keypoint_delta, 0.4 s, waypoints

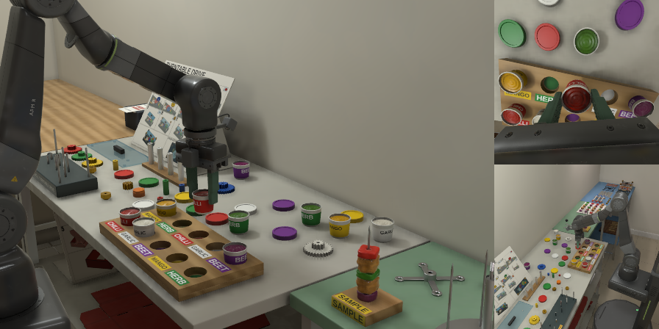R -107 520 1384, 0 100 0, 77 0 -63, 47. Base. Camera 629, -1 31 95, 100 2 0

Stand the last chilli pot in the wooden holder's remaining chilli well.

R487523475504500499495500502 B500500500
